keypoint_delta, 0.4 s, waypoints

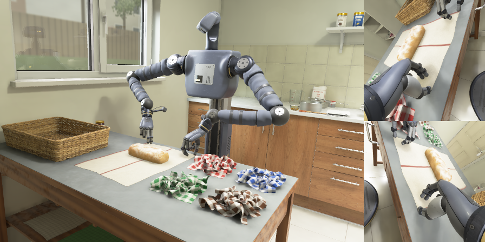R -168 442 1518, 0 100 0, 13 0 -99, 26, tips 15 26 124, 24 67 125, 6 67 125, -10 40 67, -22 39 59. L 63 448 1345, 0 100 -1, 97 0 24, 27, tips 15 -25 125, 23 -67 125, 6 -67 125, -10 -40 66, -21 -39 60. Base. Camera 463, 1 21 98, 100 -4 0

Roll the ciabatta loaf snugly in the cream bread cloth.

R500502500499499504500499495t500500500i500501500m500500500r500500500l500500500 L501504499495499499504500502t500499500i500500500m500501500r499500500l500500500
